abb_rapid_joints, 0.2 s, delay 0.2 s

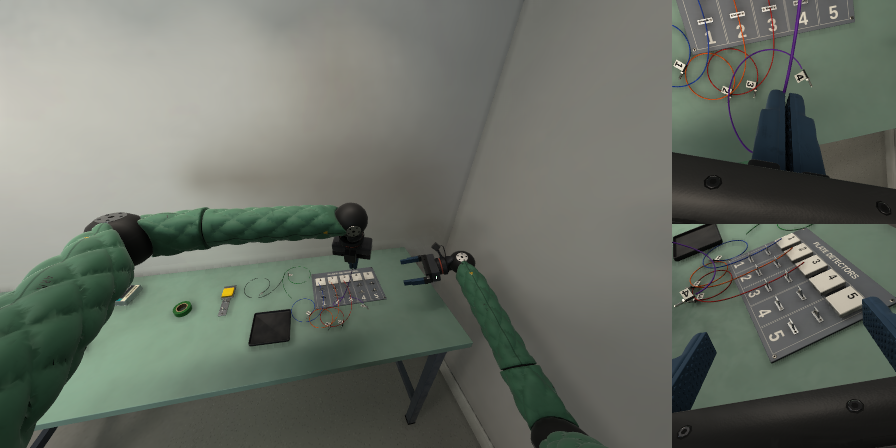R joints 15 32 5 90 -82 84 -70, 772 -400 126, 28 90 -34, 96 -30 0, 110. L joints 86 17 -91 108 -109 82 69, 688 -162 270, 25 -13 -96, -39 -92 2, 2. Torso joints 824. Base. Camera 153 -19 756, 84 -14 -52, -16 -99 0
T_ROB_R: MoveAbsJ [14.5,31.9,4.7,90.1,-82.2,83.9,-69.8], vmax, fine, tool0;
T_ROB_R: g_MoveTo 110.0;
T_ROB_L: MoveAbsJ [86.1,17.3,-91.1,108.2,-109.5,81.6,69.3], vmax, fine, tool0;
T_ROB_L: g_MoveTo 1.7;
Set_torso [824.0];
Set_base [0.0,0.0,0.0];

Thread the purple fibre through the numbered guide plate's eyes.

T_ROB_R: MoveAbsJ [14.5,31.8,4.6,90.4,-82.4,83.7,-69.6], vmax, fine, tool0;
T_ROB_L: MoveAbsJ [81.7,9.8,-94.8,97.4,-103.5,84.2,61.7], vmax, fine, tool0;
T_ROB_L: g_MoveTo 4.7;
Set_base [0.0,0.1,0.0];
